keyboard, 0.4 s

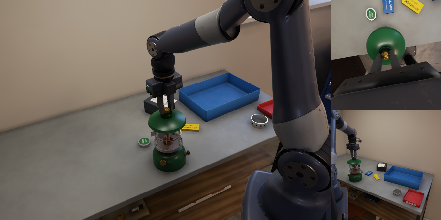R -23 457 669, 0 100 0, 85 0 53, 25. Base. Camera 710, -3 57 82, 100 6 0

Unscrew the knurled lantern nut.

> e29 z10
